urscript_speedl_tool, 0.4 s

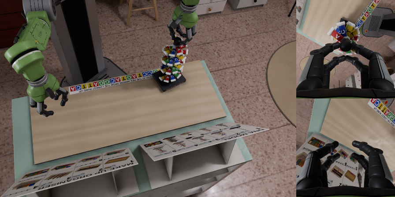R -283 801 422, 4 100 -3, 66 0 75, 33, tips 19 -24 146, 18 24 147, -18 24 147, -18 -24 146. L 176 770 730, -1 100 0, -77 -1 64, 24, tips 19 20 146, 18 -20 146, -18 -5 141, -18 6 141. Base. Camera 1063, 5 87 50, 100 -6 0

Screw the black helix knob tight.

speedl(in_tool([0.000, 0.000, 0.000, 0.00, 0.00, 0.00]), a=5) # right
rq_move(189) # right
set_thumb([0.000, 0.000, 0.000]) # right
set_index([0.000, 0.000, 0.000]) # right
set_middle([0.000, 0.000, 0.000]) # right
set_ring([0.000, 0.000, 0.000]) # right
speedl(in_tool([0.014, -0.032, 0.001, 0.00, -0.01, 2.09]), a=5) # left
rq_move(237) # left
set_thumb([0.000, 0.000, 0.000]) # left
set_index([0.000, 0.000, 0.000]) # left
set_middle([0.000, 0.000, 0.000]) # left
set_ring([0.000, 0.000, 0.000]) # left
set_base([0.000, 0.000, 0.000])
